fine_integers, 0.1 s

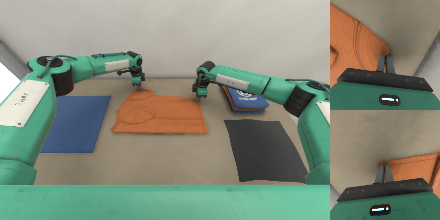R 670 -195 814, 1 1 -100, -100 -1 -1, 5. L 762 161 814, 0 -1 -100, 100 1 0, 5. Base. Head 0 52. Camera 131 -1 1407, 61 0 -79, 0 -100 0
66973,-19476,81446,-22225,21991,-26,539,76154,16134,81438,22014,22333,-28,539,0,0,0,-11,9066

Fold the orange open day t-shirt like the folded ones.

66578,-19491,81088,-22255,22019,44,627,75793,16197,81125,22062,22361,-52,712,1,14,2,-10,9066
